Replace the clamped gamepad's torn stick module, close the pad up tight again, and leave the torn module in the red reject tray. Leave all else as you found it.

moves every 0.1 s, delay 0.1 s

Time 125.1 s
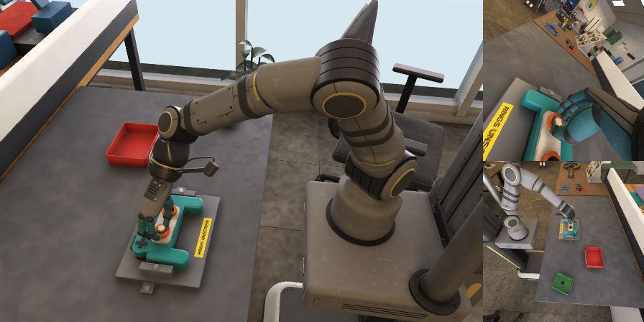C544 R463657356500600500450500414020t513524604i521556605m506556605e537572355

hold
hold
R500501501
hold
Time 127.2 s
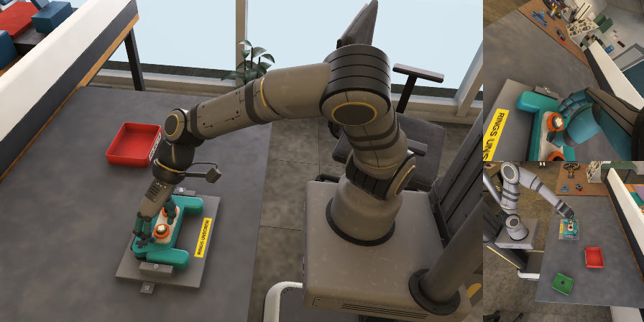C544 R463658356501600500422501438039t512514605i520565605m505565605e544570351

R502503502500577499500
R500501501500575501500
R498498500501572503500
R497495499502571504500
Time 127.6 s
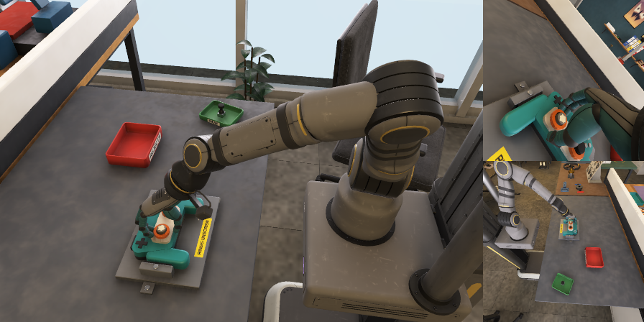C544 R464659356504600499401504512038t512514605i520565605m505565605e554575334

R497495498502573503500
R498497499502576502500e495591442
R499500500502579501500e478560474
R499501502502581501500e462530498
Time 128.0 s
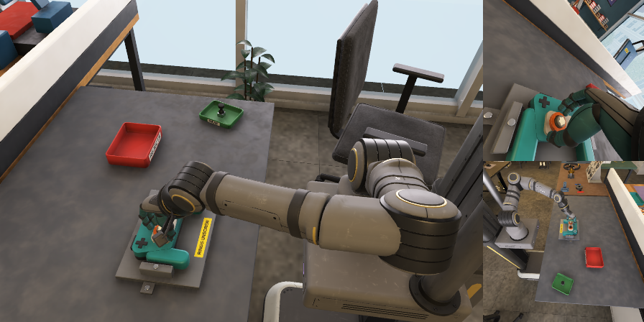C544 R463658355502600498436503577039t512514605i520565605m505565605e555602312

R499500504503583500500e447514514
R499499504503583500500e439507525
R499499503503583500500e433504536
R500499503502578500500e436501543
